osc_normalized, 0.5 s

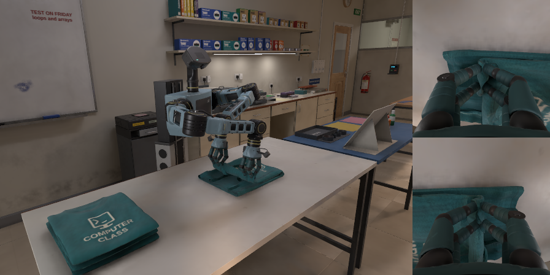R 445 -226 845, -8 -18 -98, -41 -89 19, 2, tips 18 -11 128, 19 7 128, -19 7 129, -19 -9 128. L 253 -146 845, -8 -17 -98, 42 89 -19, 2, tips 18 11 128, 19 -7 128, -19 -8 128, -19 8 128. Base. Camera 756 -1333 1346, -41 87 -27, 91 42 -3

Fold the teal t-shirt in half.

[-0.025, -0.044, -0.072, -0.010, 0.001, 0.000, 1.00, 0.000, 0.000, 0.000, 0.000, 0.000, 0.000, 0.000, 0.000, 0.000, 0.000, 0.000, 0.000, -0.023, -0.041, -0.075, -0.007, -0.004, 0.001, 1.00, 0.000, 0.000, 0.000, 0.000, 0.000, 0.000, 0.000, 0.000, 0.000, 0.000, 0.000, 0.000, 0.000, 0.000, 0.000]
